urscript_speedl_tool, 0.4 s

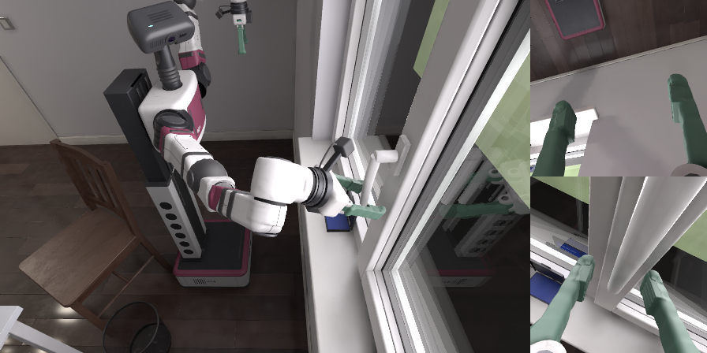R 171 413 345, 82 52 21, 25 0 -97, 52. L -112 404 1165, 0 100 0, 3 0 100, 100. Camera 1675, -4 70 71, 100 6 0

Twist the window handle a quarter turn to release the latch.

speedl(in_tool([0.000, 0.000, 0.002, 0.00, 0.00, 0.00]), a=5) # right
rq_move(223) # right
speedl(in_tool([0.000, 0.000, 0.000, 0.00, 0.00, 0.00]), a=5) # left
rq_move(0) # left
